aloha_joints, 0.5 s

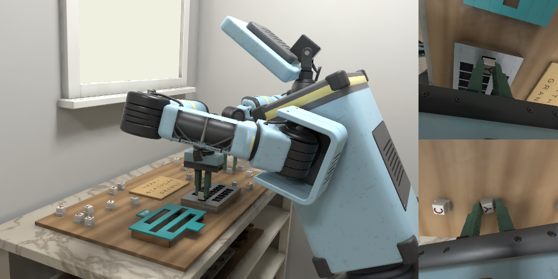R joints 130 54 -108 115 92 -79 128, 463 -259 38, 0 0 -100, 93 37 0, 26. L joints 133 33 -104 127 96 -78 7, 374 107 65, -1 -1 -100, 100 8 -1, 17. Torso joints 379. Base. Camera -176 1075 471, 47 -85 -21, -87 -49 5
[2.323, 0.579, -1.818, 2.222, 1.677, -1.354, 0.116, 0.15, 2.271, 0.945, -1.888, 2.010, 1.605, -1.377, 2.233, 0.24, 0.379, 0.000, 0.000, 0.000]

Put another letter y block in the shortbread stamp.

[2.296, 0.575, -1.837, 2.224, 1.637, -1.339, 0.127, 0.12, 2.271, 0.946, -1.888, 2.010, 1.605, -1.377, 2.233, 0.12, 0.379, 0.000, 0.000, 0.000]
